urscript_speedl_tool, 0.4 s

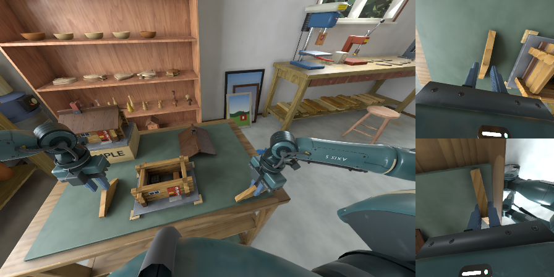R 169 459 262, -16 99 -6, 35 -1 -94, 15. L -355 415 247, -1 100 0, 98 1 18, 27. Base. Camera 500, 0 64 77, 100 0 0

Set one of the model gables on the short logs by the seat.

speedl(in_tool([-0.004, 0.000, -0.010, -0.02, 0.00, -0.10]), a=5) # right
rq_move(234) # right
speedl(in_tool([0.000, 0.000, 0.000, 0.00, 0.00, 0.00]), a=5) # left
rq_move(192) # left
set_base([0.000, 0.000, 0.000])
